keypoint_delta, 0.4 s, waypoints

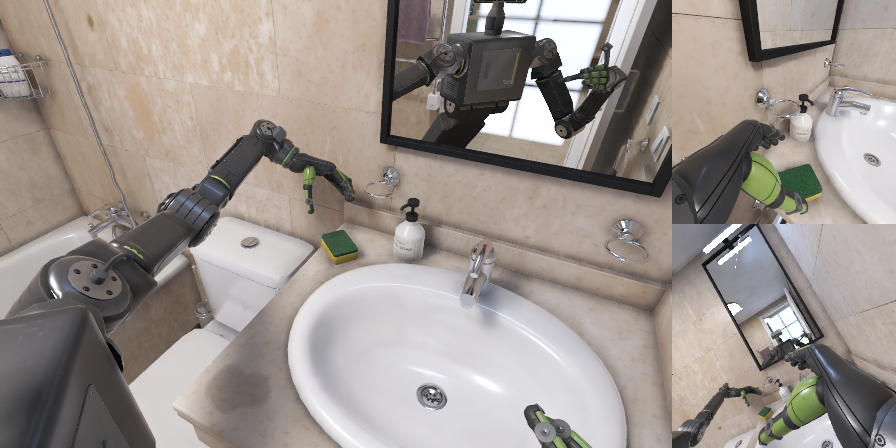R 109 319 134, -48 13 87, 77 -42 48, 96, tips 15 -12 123, 21 106 124, 4 106 125, -13 107 122, -28 104 102. L -18 489 813, 30 80 -52, -92 9 -39, 90, tips 15 6 124, 21 -100 125, 4 -99 125, -12 -100 122, -28 -99 105. Camera 1492, -1 56 83, 100 1 0

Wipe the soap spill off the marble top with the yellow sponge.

R499500500500500499500499499 L505522495501502505494502499t500500500m500500500r500500500
